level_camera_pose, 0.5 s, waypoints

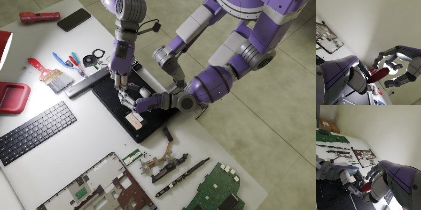R -60 632 415, -2 100 -3, -27 -3 -96, 39, tips 15 19 124, 24 74 126, 7 74 126, -10 40 64. L -68 682 410, -80 2 60, 60 5 80, 10, tips 16 -30 125, 21 -54 125, 4 -55 125, -10 -35 99. Base. Camera 788, 7 89 45, 100 -8 0
R485658354498600497473497404039t500500500i500500500m500500500r500500500 L483670352420502560560505580010t500500500i500500500m500500500r500500500 B500500500

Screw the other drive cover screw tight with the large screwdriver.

R485658354499600496571498429040t500499500m500501500r500501502 L483670353420502560560505580009r500500499
